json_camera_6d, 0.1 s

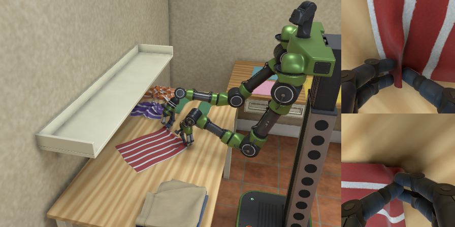R -22 79 2115, -11 83 54, 78 -26 57, 0, tips 0 -2 141, 12 4 143, -12 4 143. L 94 180 1977, 2 86 51, -56 -41 72, 6, tips 0 12 142, 12 -12 144, -12 -12 144. Base. Camera 1182, -2 -86 -51
{"right": {"position": [-0.022, 0.079, 2.115], "rotation": [-0.617, -0.486, 0.619, 0.779, -0.263, 0.569], "gripper": 0.000, "thumb": [0.000, -0.002, 0.141], "index": [0.012, 0.004, 0.143], "middle": [-0.012, 0.004, 0.143]}, "left": {"position": [0.094, 0.180, 1.977], "rotation": [-0.826, 0.303, -0.476, -0.564, -0.413, 0.715], "gripper": 0.006, "thumb": [0.000, 0.012, 0.142], "index": [0.012, -0.012, 0.144], "middle": [-0.012, -0.012, 0.144]}, "base": [0.000, 0.000, 0.000]}

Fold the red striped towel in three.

{"right": {"position": [-0.023, 0.080, 2.116], "rotation": [-0.617, -0.485, 0.620, 0.779, -0.263, 0.569], "gripper": 0.000, "thumb": [0.000, 0.012, 0.133], "index": [0.012, -0.008, 0.138], "middle": [-0.012, -0.007, 0.138]}, "left": {"position": [0.092, 0.183, 1.981], "rotation": [-0.826, 0.305, -0.475, -0.564, -0.410, 0.717], "gripper": 0.006, "thumb": [0.000, 0.011, 0.143], "index": [0.012, -0.011, 0.145], "middle": [-0.012, -0.011, 0.145]}, "base": [0.000, 0.000, 0.000]}
